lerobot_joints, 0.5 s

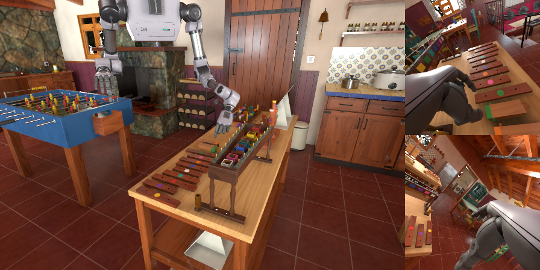R joints -43 6 139 0 -29 0, 329 -279 369, 50 -3 -87, 87 9 49, 96, tips 15 -12 123, 26 105 124, 5 106 125, -16 106 122, -40 102 103. L joints -5 11 87 44 -63 -40, 385 241 120, -17 -18 -97, -83 56 4, 25, tips 15 -19 124, 23 -74 126, 5 -44 74, -11 -40 66, -27 -38 60. Torso joints 711. Base. Camera 1394 -246 574, -86 34 -38, 37 93 -1
{"right_j1.pos": -42.8, "right_j2.pos": 5.5, "right_j3.pos": 138.9, "right_j4.pos": 0.0, "right_j5.pos": -29.4, "right_j6.pos": -0.2, "right_grip.pos": 100, "right_thumb_x.pos": 15.0, "right_thumb_y.pos": -12.1, "right_thumb_z.pos": 123.1, "right_index_x.pos": 25.9, "right_index_y.pos": 105.4, "right_index_z.pos": 124.4, "right_middle_x.pos": 5.0, "right_middle_y.pos": 106.3, "right_middle_z.pos": 125.3, "right_ring_x.pos": -16.1, "right_ring_y.pos": 106.2, "right_ring_z.pos": 121.7, "right_little_x.pos": -39.7, "right_little_y.pos": 102.0, "right_little_z.pos": 103.2, "left_j1.pos": -4.6, "left_j2.pos": 10.5, "left_j3.pos": 86.9, "left_j4.pos": 43.7, "left_j5.pos": -62.6, "left_j6.pos": -40.2, "left_grip.pos": 26, "left_thumb_x.pos": 14.6, "left_thumb_y.pos": -19.0, "left_thumb_z.pos": 124.3, "left_index_x.pos": 22.9, "left_index_y.pos": -73.5, "left_index_z.pos": 125.7, "left_middle_x.pos": 5.0, "left_middle_y.pos": -43.7, "left_middle_z.pos": 74.2, "left_ring_x.pos": -11.3, "left_ring_y.pos": -40.0, "left_ring_z.pos": 66.0, "left_little_x.pos": -27.0, "left_little_y.pos": -37.6, "left_little_z.pos": 59.5, "t1.pos": 711.3, "forward.pos": 0.0, "left.pos": 0.0, "turn_left.pos": 0.0}

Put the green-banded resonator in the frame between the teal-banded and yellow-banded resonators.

{"right_j1.pos": -42.8, "right_j2.pos": 5.5, "right_j3.pos": 138.9, "right_j4.pos": 0.0, "right_j5.pos": -29.3, "right_j6.pos": -0.1, "right_grip.pos": 100, "right_thumb_x.pos": 15.0, "right_thumb_y.pos": -12.0, "right_thumb_z.pos": 123.1, "right_index_x.pos": 25.9, "right_index_y.pos": 105.4, "right_index_z.pos": 124.4, "right_middle_x.pos": 5.0, "right_middle_y.pos": 106.3, "right_middle_z.pos": 125.3, "right_ring_x.pos": -16.1, "right_ring_y.pos": 106.2, "right_ring_z.pos": 121.8, "right_little_x.pos": -39.7, "right_little_y.pos": 102.0, "right_little_z.pos": 103.2, "left_j1.pos": -1.0, "left_j2.pos": 9.7, "left_j3.pos": 74.4, "left_j4.pos": 48.4, "left_j5.pos": -60.6, "left_j6.pos": -53.6, "left_grip.pos": 26, "left_thumb_x.pos": 14.7, "left_thumb_y.pos": -18.6, "left_thumb_z.pos": 124.3, "left_index_x.pos": 22.6, "left_index_y.pos": -73.6, "left_index_z.pos": 125.6, "left_middle_x.pos": 5.0, "left_middle_y.pos": -43.7, "left_middle_z.pos": 74.3, "left_ring_x.pos": -11.3, "left_ring_y.pos": -40.0, "left_ring_z.pos": 66.1, "left_little_x.pos": -27.1, "left_little_y.pos": -37.5, "left_little_z.pos": 59.4, "t1.pos": 711.4, "forward.pos": 0.1, "left.pos": 0.2, "turn_left.pos": 0.0}
